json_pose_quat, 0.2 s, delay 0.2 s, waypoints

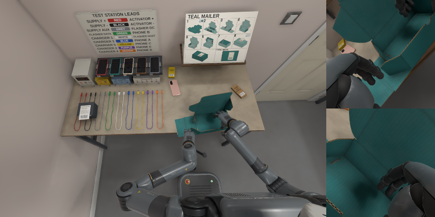R 537 -60 905, 5 0 -100, 96 29 5, 69, tips 14 3 123, 27 88 125, 6 88 124, -16 88 121. L 409 156 918, 1 0 -100, -98 18 -1, 80, tips 16 1 124, 28 -95 125, 6 -95 124, -17 -95 121. Base. Camera 191 300 1940, 41 2 -91, -2 -100 -3
{"right": {"position": [0.537, -0.060, 0.905], "rotation": [0.019, 0.597, 0.802, 0.015], "gripper": 0.069, "thumb": [0.014, 0.003, 0.123], "index": [0.027, 0.088, 0.125], "middle": [0.006, 0.088, 0.124], "ring": [-0.016, 0.088, 0.121]}, "left": {"position": [0.409, 0.156, 0.918], "rotation": [0.004, -0.639, 0.769, -0.002], "gripper": 0.080, "thumb": [0.016, 0.001, 0.124], "index": [0.028, -0.095, 0.125], "middle": [0.006, -0.095, 0.124], "ring": [-0.017, -0.095, 0.121]}, "base": [0.000, 0.000, 0.000]}

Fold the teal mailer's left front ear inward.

{"right": {"position": [0.543, -0.060, 0.903], "rotation": [0.023, 0.597, 0.802, 0.020], "gripper": 0.065, "thumb": [0.018, 0.008, 0.124], "index": [0.027, 0.089, 0.125]}, "left": {"position": [0.416, 0.157, 0.918], "rotation": [0.001, -0.639, 0.769, 0.000], "middle": [0.006, -0.095, 0.125], "ring": [-0.016, -0.095, 0.121]}, "base": [0.000, 0.000, -0.001]}
